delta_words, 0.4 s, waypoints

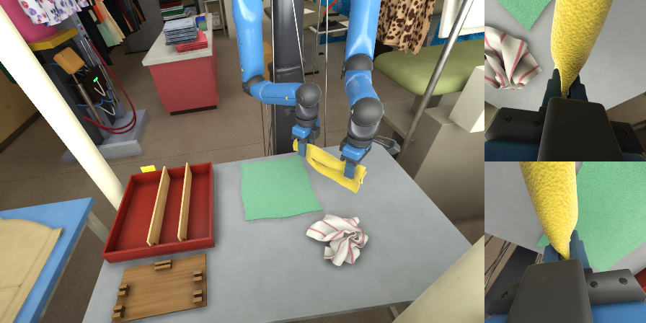R 162 568 669, 0 100 0, -71 1 -70, 17. L 287 569 544, 1 100 1, 71 -1 70, 15. Base. Camera 708, -8 66 75, 99 12 0

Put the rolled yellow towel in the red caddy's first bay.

R left 21 away 17 cw 11 close 5 L left 44 near 6 cw 10 close 3 B500499499
